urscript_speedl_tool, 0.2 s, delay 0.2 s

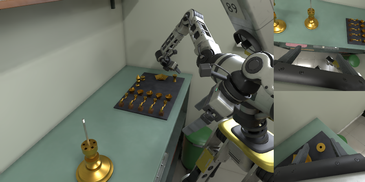R 252 566 1209, 56 70 44, 62 0 -78, 67. L 149 338 410, -50 82 28, 50 0 87, 110. Base. Camera 665, -2 52 86, 100 3 0

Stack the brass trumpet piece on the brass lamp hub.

speedl(in_tool([-0.004, 0.000, 0.004, 0.00, 0.00, 0.00]), a=5) # right
rq_move(100) # right
speedl(in_tool([0.000, 0.000, 0.000, 0.00, 0.00, 0.00]), a=5) # left
rq_move(0) # left
set_base([0.000, 0.000, 0.00])
